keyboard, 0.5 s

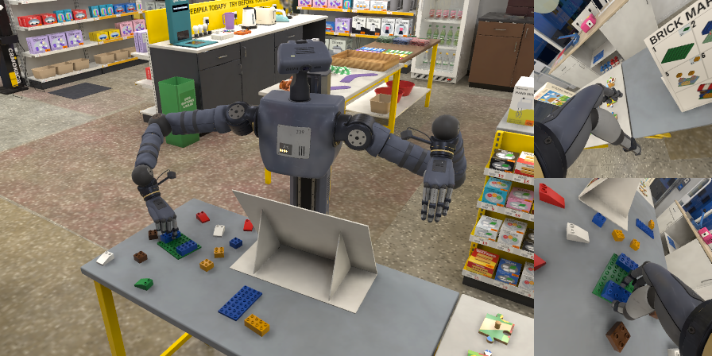R -357 878 1314, 0 100 -2, 68 -2 -73, 14, tips 18 26 124, 18 67 126, 7 45 62, -10 43 56, -22 42 51. L 432 647 1085, 0 100 0, 36 0 93, 96, tips 15 12 123, 21 -106 124, 4 -106 125, -13 -107 122, -28 -104 102. Base. Camera 907, -1 45 89, 100 2 0

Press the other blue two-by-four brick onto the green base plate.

R> a1 f18 w1 x14
